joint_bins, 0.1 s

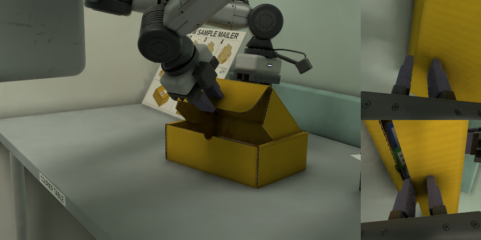R joints 100 -8 -122 106 46 -72 33, 455 127 152, 68 12 -73, 72 12 69, 21. L joints 80 26 -94 68 93 -85 -39, 610 174 115, -17 -3 -98, -97 -16 18, 26. Torso joints 357. Base. Camera -137 -636 336, 55 80 -23, 82 -57 0

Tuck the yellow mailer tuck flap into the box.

127 131 131 121 143 137 114 55 128 128 128 128 128 128 128 71 128 128 128 128
